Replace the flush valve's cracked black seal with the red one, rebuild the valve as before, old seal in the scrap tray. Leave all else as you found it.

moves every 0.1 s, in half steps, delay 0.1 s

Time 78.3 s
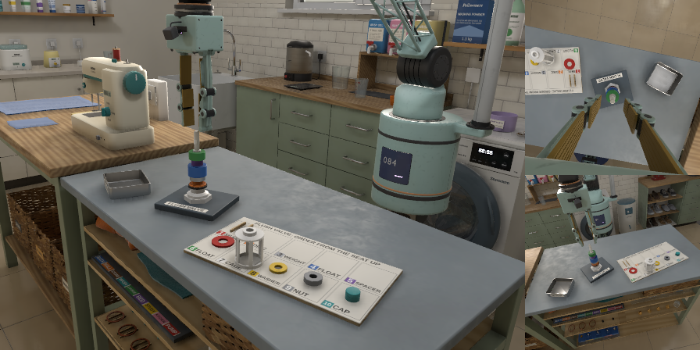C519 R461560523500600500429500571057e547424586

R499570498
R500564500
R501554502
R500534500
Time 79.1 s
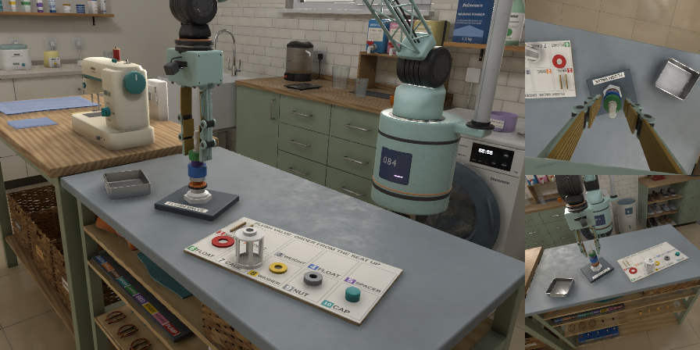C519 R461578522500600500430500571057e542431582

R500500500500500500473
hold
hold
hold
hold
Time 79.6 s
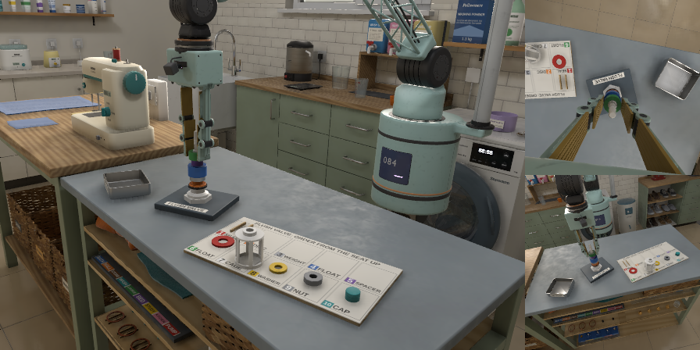C519 R461578522500600500430500571038e542431582

hold
hold
R500500500500500500504
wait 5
R500478500
R500456500
R503434501
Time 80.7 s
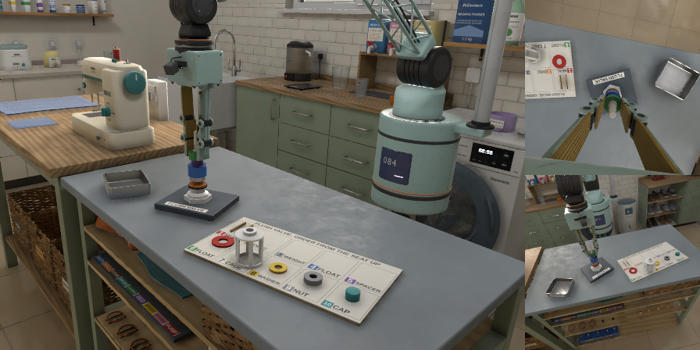C519 R461577522500600500430500571038e542431583

R500430500
R500426500
R503430498
R519436492
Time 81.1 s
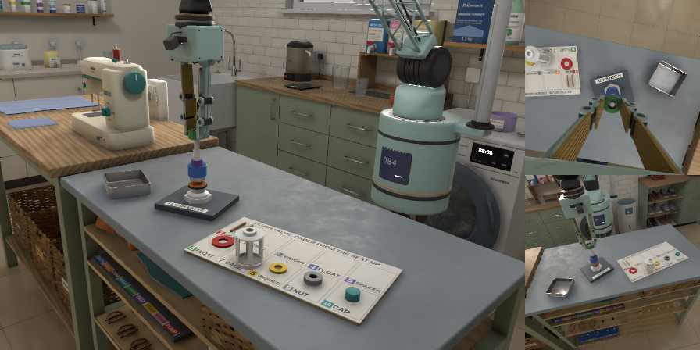C519 R461563522500600500430500571038e546425586

R539444486
R567470478
R587500469
R591540467
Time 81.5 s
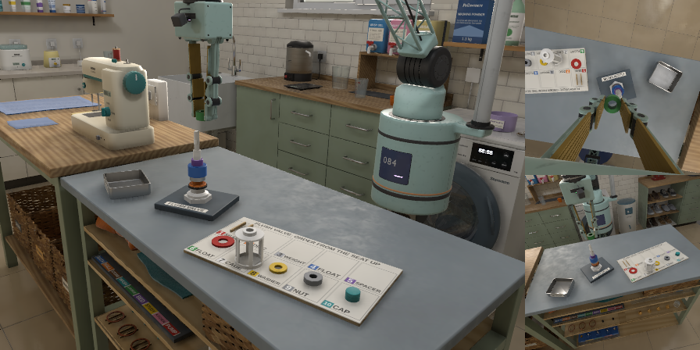C519 R469552520500600500430500571038e553418587

R580568472
R563590480
R556598483
R551598483
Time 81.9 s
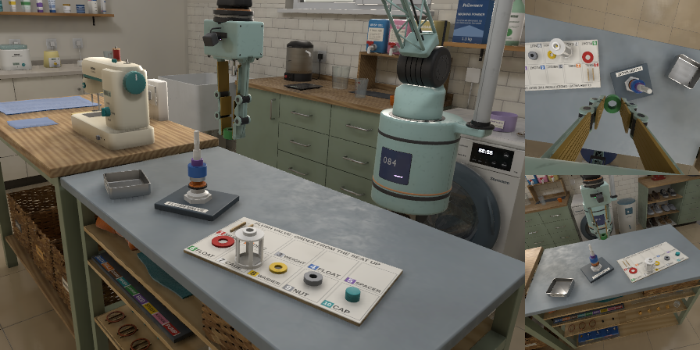C519 R485564514499600501430499571038e560417581

R550598482
R551598483
R549598484
R546598486
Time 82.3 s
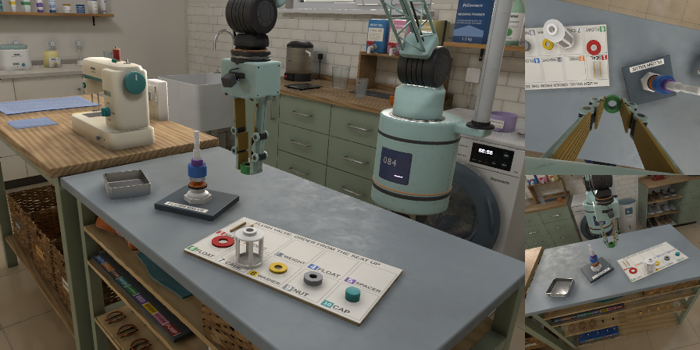C519 R496584510500600501430499571038e559423573

R536598489
R522584493
R509562496
R504540499
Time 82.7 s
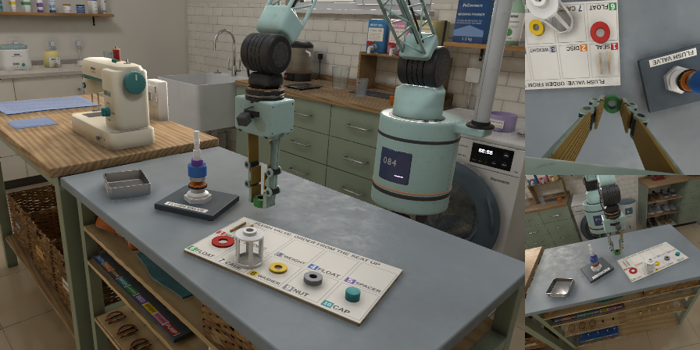C519 R503604508500600501430499571038e557432565

R500526500
R500512500
R500504500
hold
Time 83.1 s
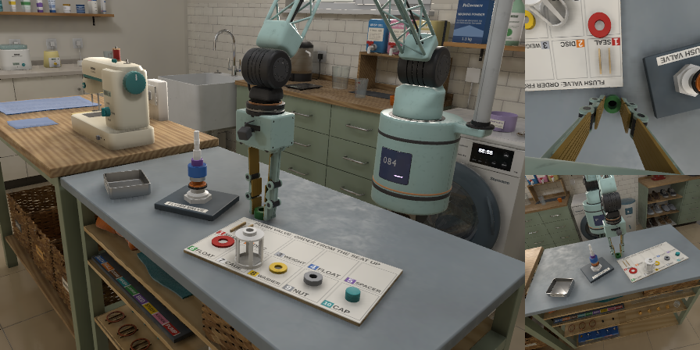C519 R504610508500600500430500571038e555435563

hold
R500500500500500500513
hold
hold
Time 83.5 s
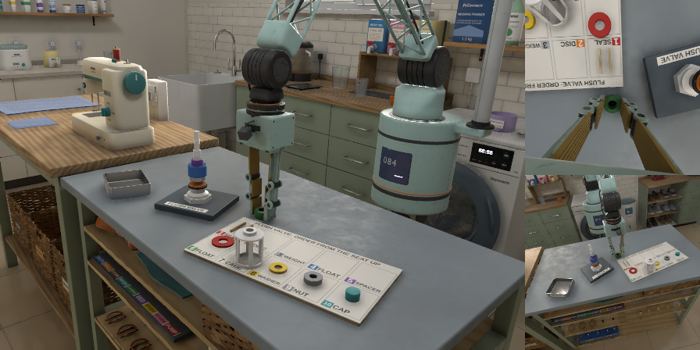C519 R504610508500600500430500571038e555435563

hold
R500496500
R500480500
R500456500
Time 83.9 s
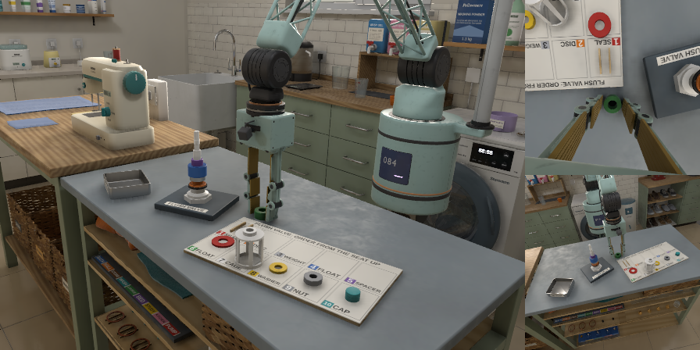C519 R504610508500600500430500571051e555435563

R496426501
R489404502500500500495
R481396508
R471398510
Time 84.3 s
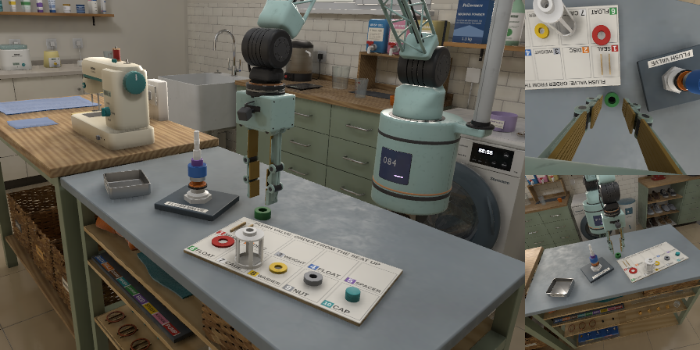C519 R503597508500600500430500571051e559427568

R463402512
R455404515
R453404516
R451406516
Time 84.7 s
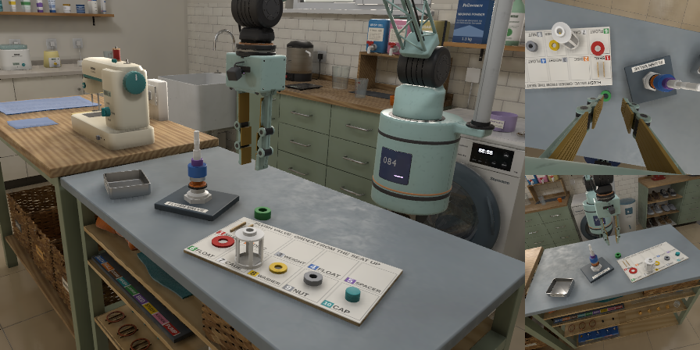C519 R496576510500600499430500571046e562419577

R443412518
R432422523
R416448529
R404470532
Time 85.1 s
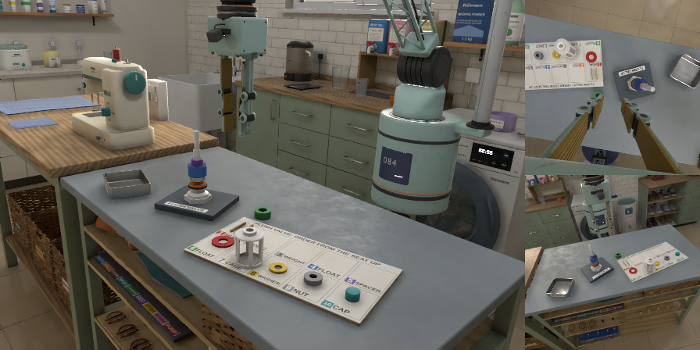C519 R484558514500600500430500571046e561415584

R398490534
R404504532
R434522524
R469538511
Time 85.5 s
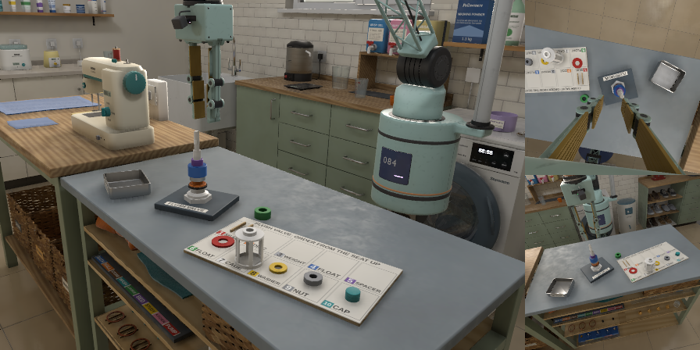C519 R465553521501600500430501571046e550421587

R492530503
hold
hold
hold
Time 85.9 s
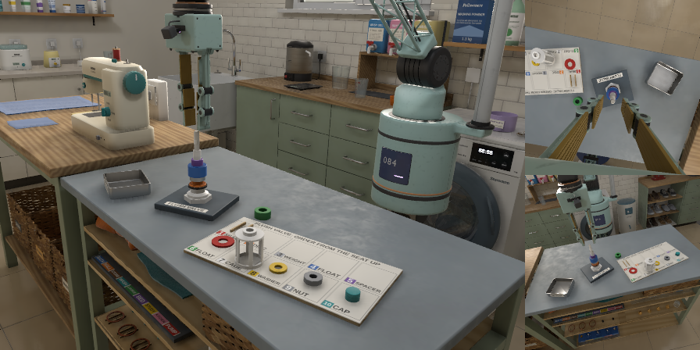C519 R461558522501600500430501571046e547424586

R500524500
R500546500
R500572500
R499580498
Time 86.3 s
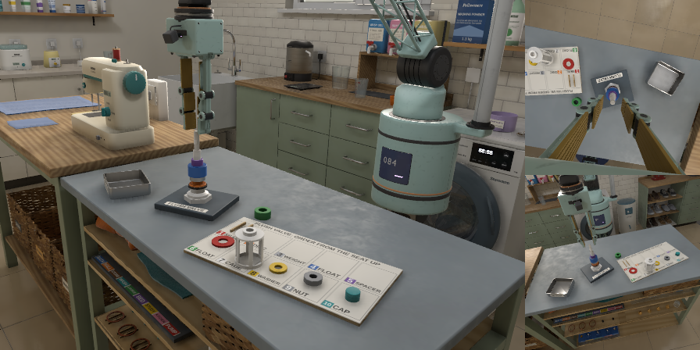C519 R461563522500600500430500571046e546425585

R500578500
R500568500500498500500
R498544501
R500528500
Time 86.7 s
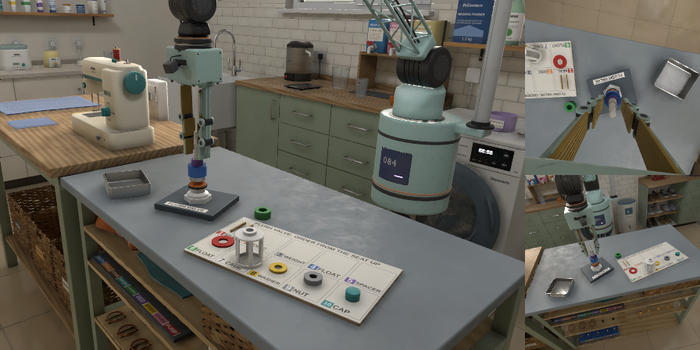C519 R461578522501600500430500571046e541432582

R500514500499500503500
hold
hold
R498500501500500500473
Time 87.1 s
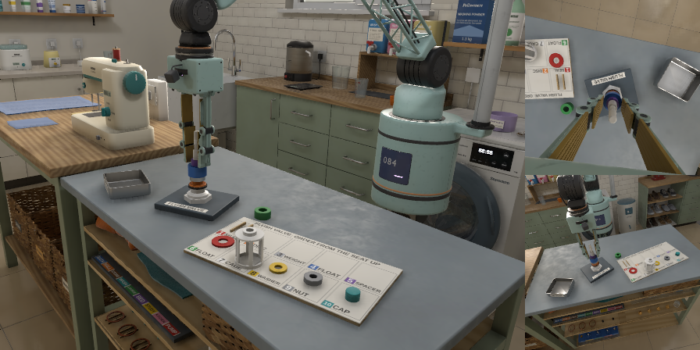C519 R461582522500600500429500571046e541433581

hold
R500500500
hold
hold
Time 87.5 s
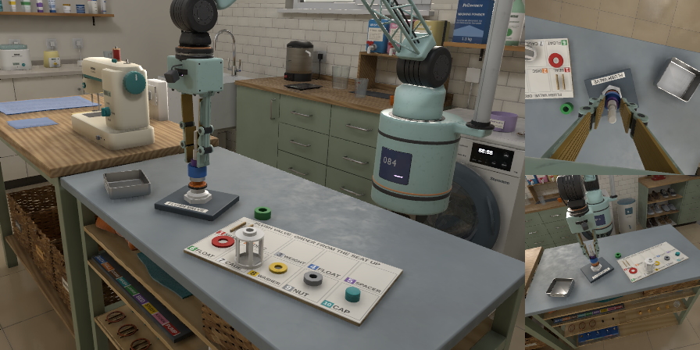C519 R461582522500600500429500571032e541433581

hold
hold
hold
R500478500
R500454500
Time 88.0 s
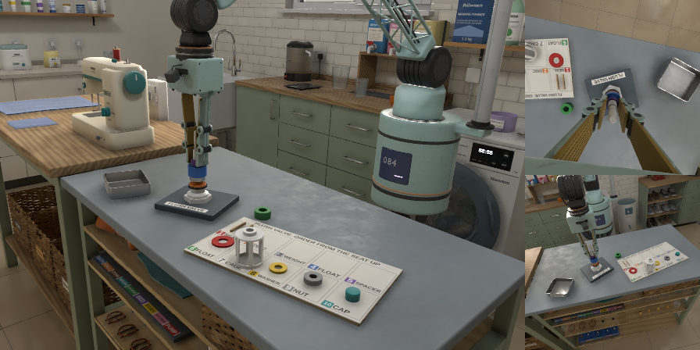C519 R461582522500600500429500571028e541433581

R500434500
R500432500
R500430500
R500426500
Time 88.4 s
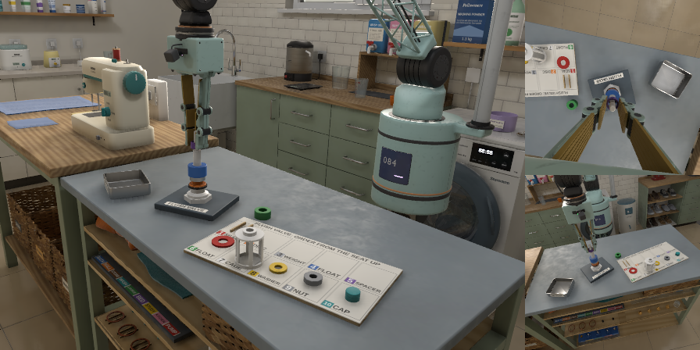C519 R461569522499600500429499571028e544428584

R502428499
R507432493
R527442475
R551462457
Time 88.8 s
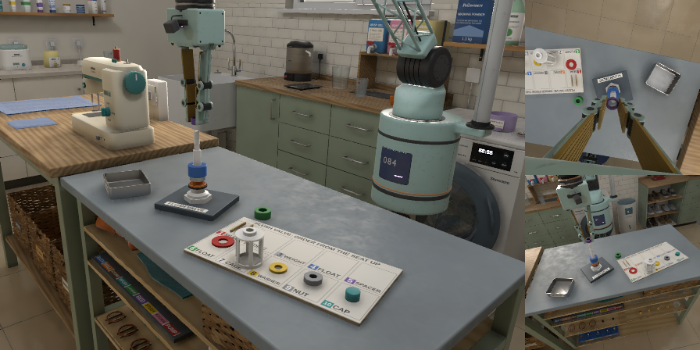C519 R462554521499600500429500571028e548422587

R571486441
R582506432
R584526428
R583536429
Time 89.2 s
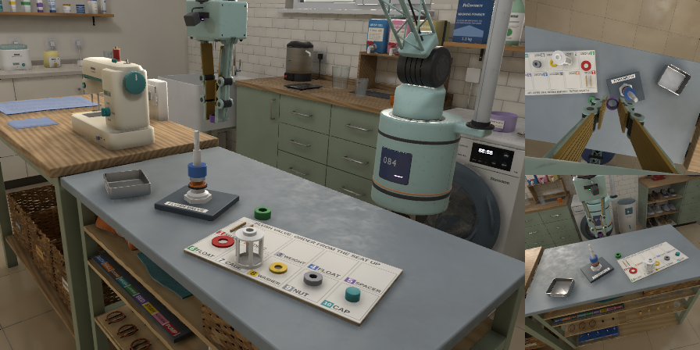C519 R477552509499600501429499571028e557419582

R579542431
R579546431
R579546434
R580546433
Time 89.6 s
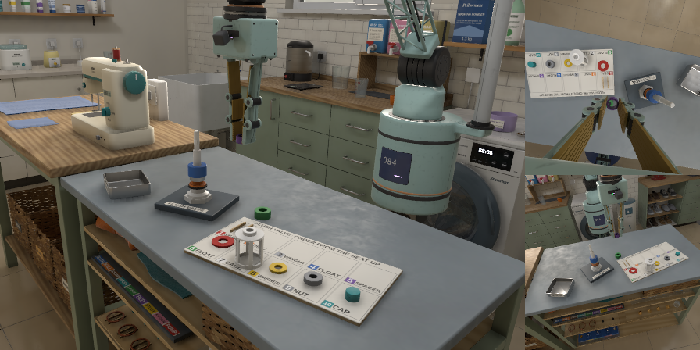C519 R493561495499600501429499571028e563421572

R579542434
R579544434
R580546433
R580546433
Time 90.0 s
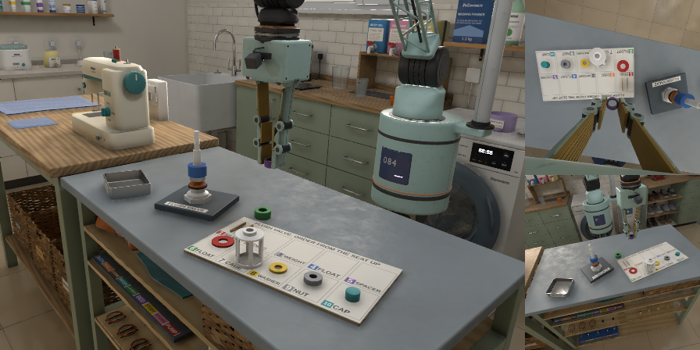C519 R509570481499600501429498571028e570424562

R580544433
R579544434
R579546431
R580546433
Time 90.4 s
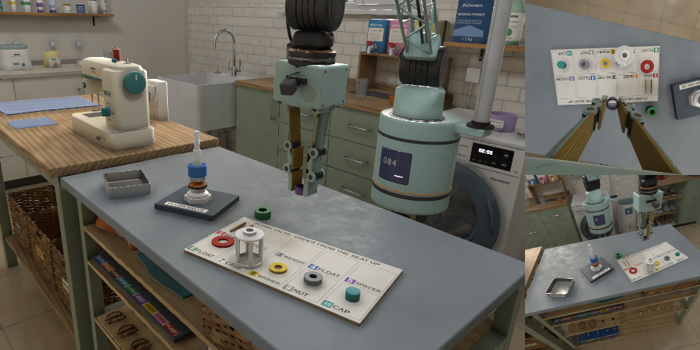C519 R526579467499600501429498571028e577430552

R580546433
R578546432
R578544432
R579548434
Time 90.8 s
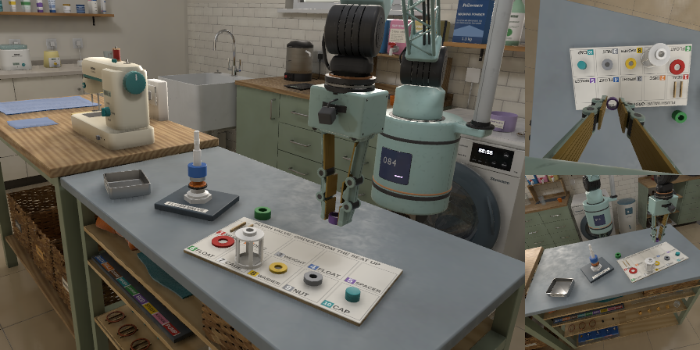C519 R542589453499600502429498571028e584437541

R574556437
R563564447
R540564466
R516556485
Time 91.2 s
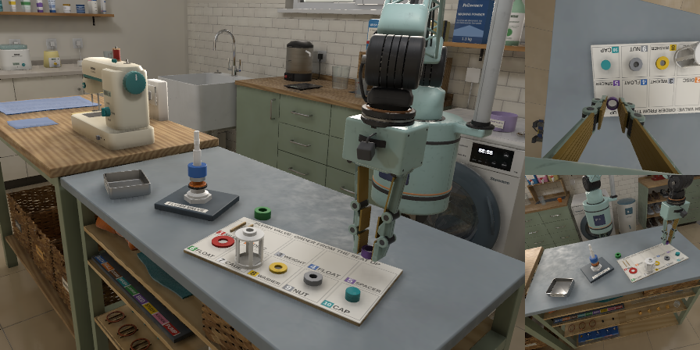C519 R556601441499600502429498571028e591447530

R503542498
R498528501
R499512503
R500504500
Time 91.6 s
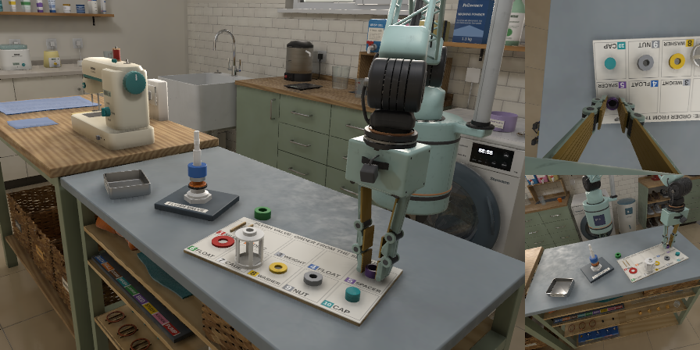C519 R557609440500600500429500571028e591452527

hold
hold
R500502500500500500511
hold
hold
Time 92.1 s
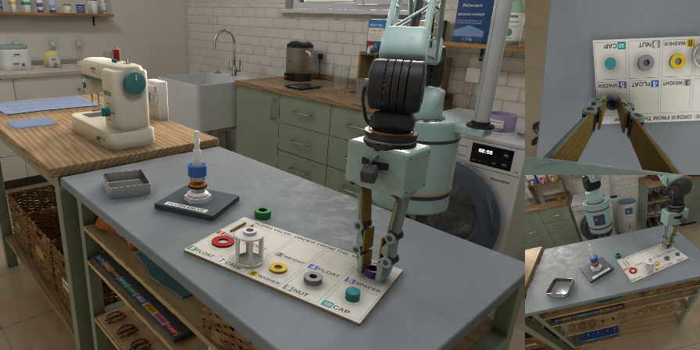C519 R558609440500600500429500571028e591452527

hold
hold
hold
R499486498
R500462500
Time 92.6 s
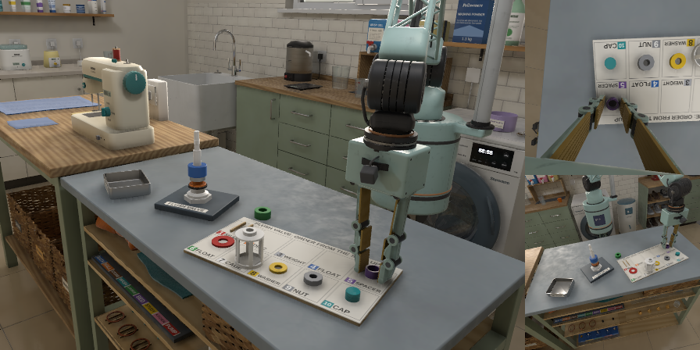C519 R558609440500600500429500571039e591452527

R486440512500500500525
R463432531
R438436551
R423444565
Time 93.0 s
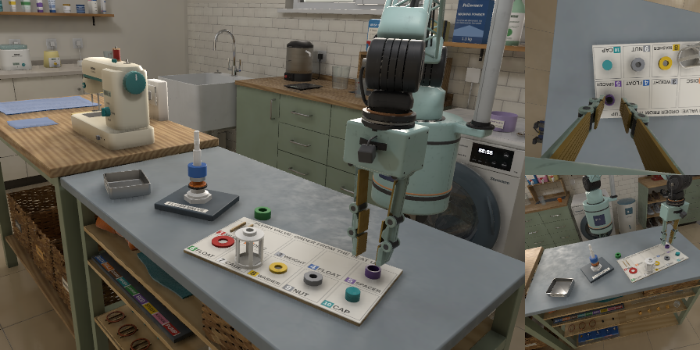C519 R554599442499600500429499571040e591445531

R417452571
R415454570
R417456571
R416454569
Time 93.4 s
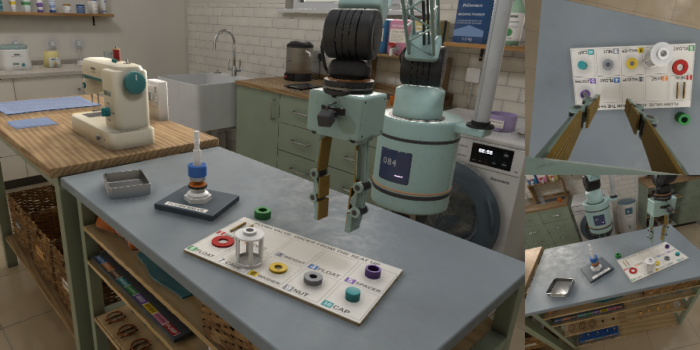C519 R538588456500600499429501571064e583436543

R417456571
R416454569
R417454571
R415454570
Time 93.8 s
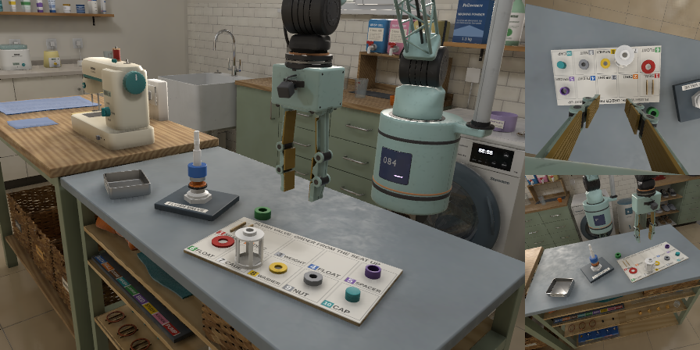C519 R521579471500600499429501571064e575429554

R416454569
R416456569
R417454571
R417454571
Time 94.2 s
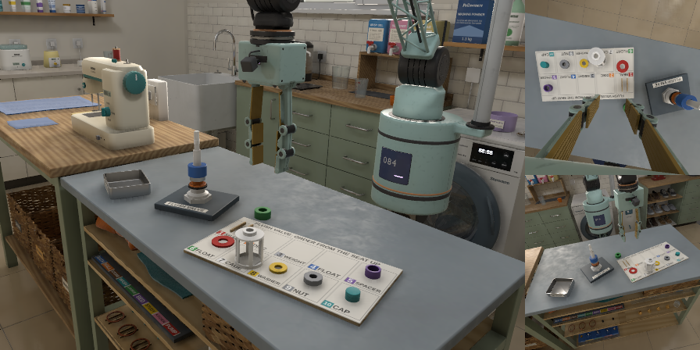C519 R504569486500600499429501571064e567424565

R416458569
R415458570
R416464572
R414474573
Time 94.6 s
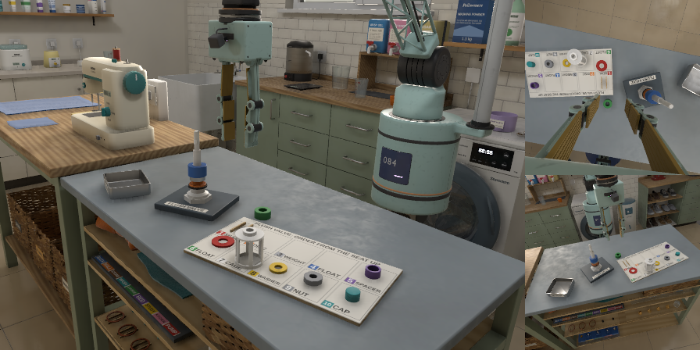C519 R487560500500600499429501571064e560421575

R412484574
R410494574
R423504565
R444516546
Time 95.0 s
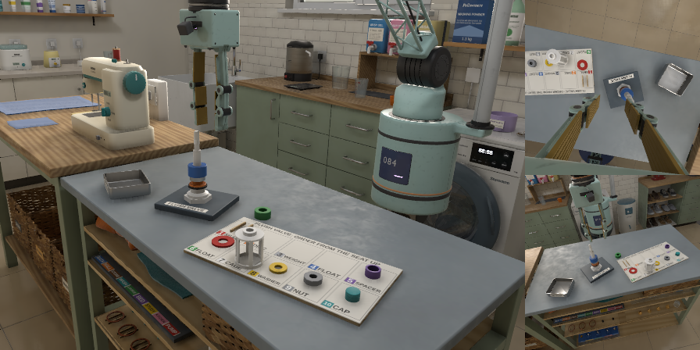C519 R469556516501600500429501571064e552422584

R470518524
R489512509
hold
hold
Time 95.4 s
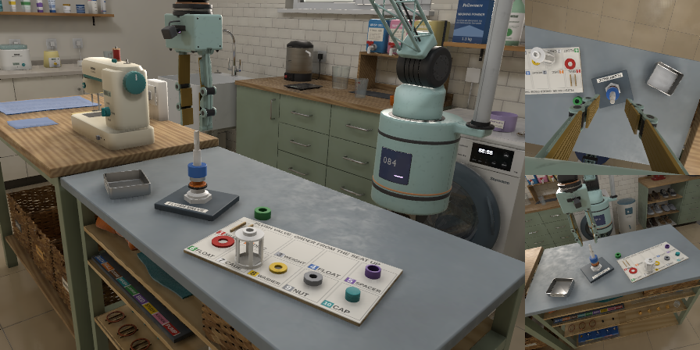C519 R461559523501600500429501571064e547424586

hold
R500520500
R500540500
R499566498
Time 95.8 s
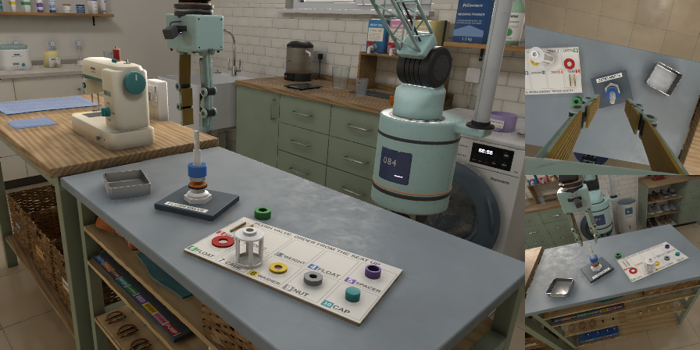C519 R461559522500600500429500571064e547424586

R499574498
R500582500
R500582500
R500570500
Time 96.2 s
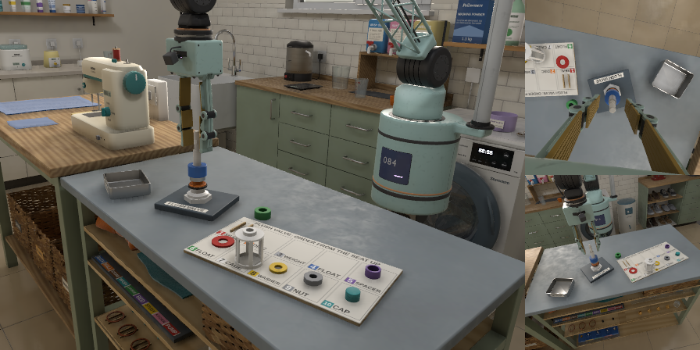C519 R461574522500600501429500571064e542430583

R501558502
R501540502
R500524500
R500512500
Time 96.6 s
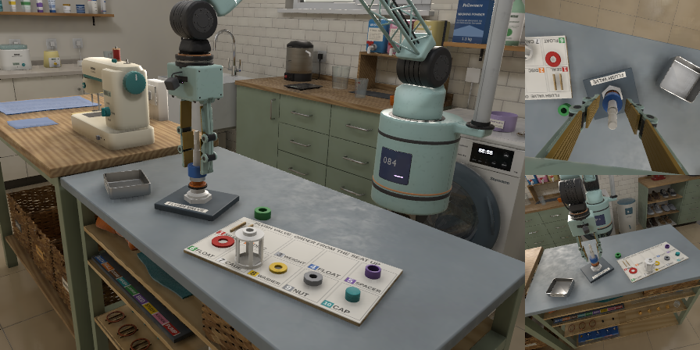C519 R461587522500600501429500571064e539435580

hold
hold
R499498498500500500472
hold
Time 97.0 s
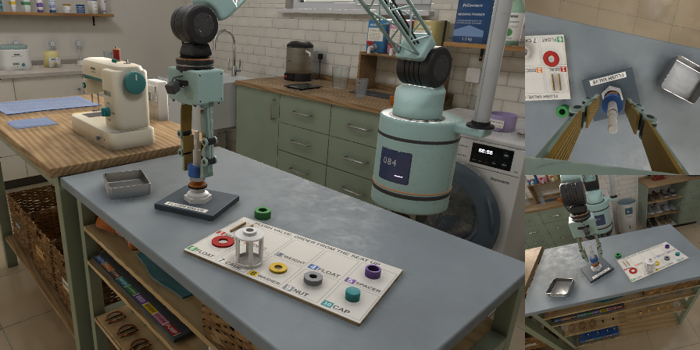C519 R461588522500600500429500571064e539436580

hold
hold
hold
hold
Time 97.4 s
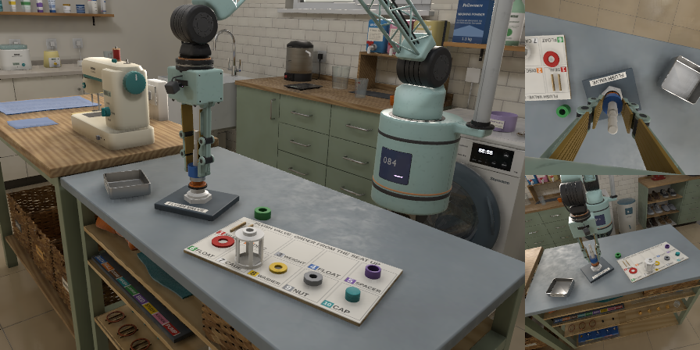C519 R461588522500600501429500571043e539436580

hold
R500500500500500500504
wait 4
R500478500
R500454500
R501432502
R500428500
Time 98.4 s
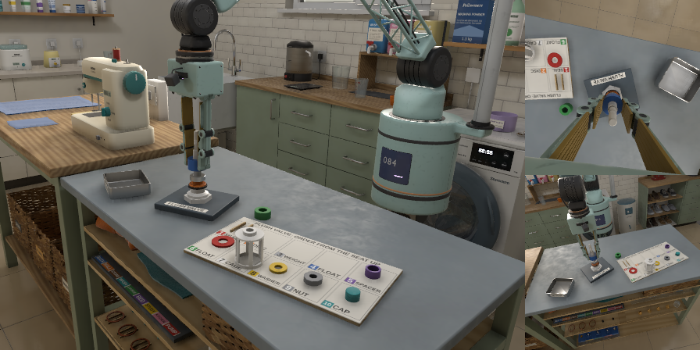C519 R461582522500600500429500571043e540434581

R500426500
R500426500
R500426500
R502424499
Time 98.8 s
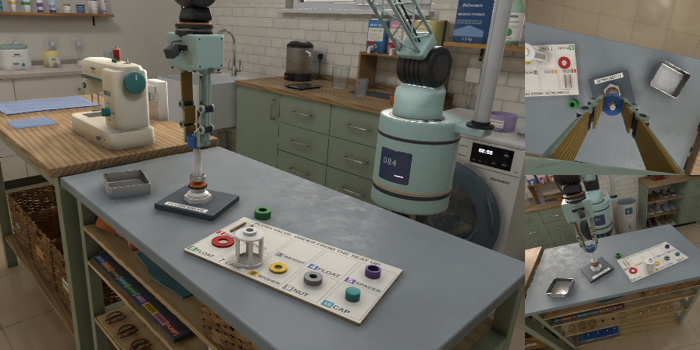C519 R461567522499600500429499571043e545427584

R504428495
R511432488
R535448470
R560470449
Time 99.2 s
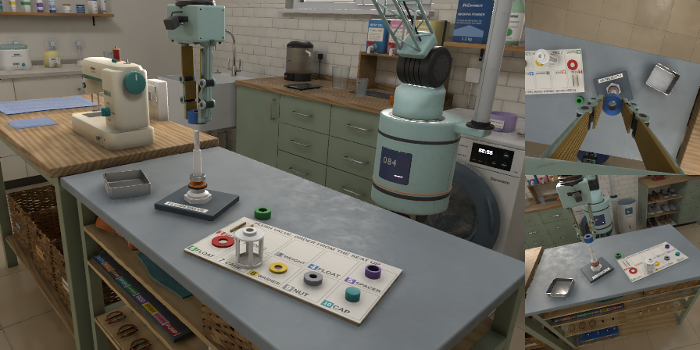C519 R463552521500600500429500571043e549422586

R576496431
R583518426
R582538427
R581546430
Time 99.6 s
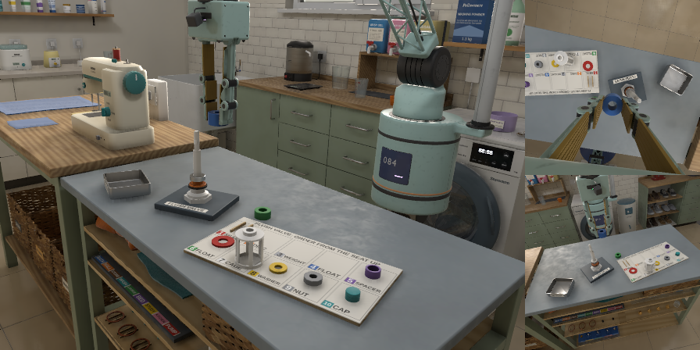C519 R478552507499600501429498571043e557419580

R578554432
R578556432
R576554431
R578554432
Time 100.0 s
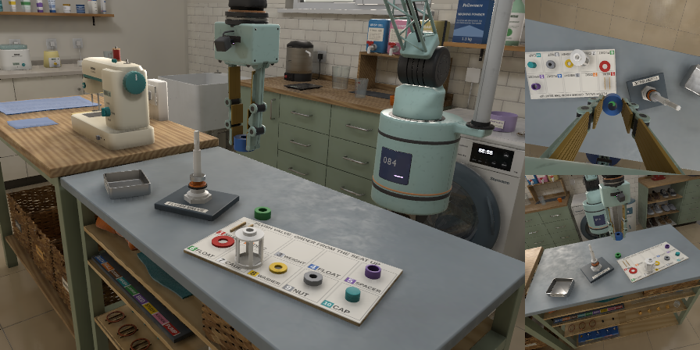C519 R494563493500600502429499571043e563422570

R578556432
R576556433
R575554432
R578554432
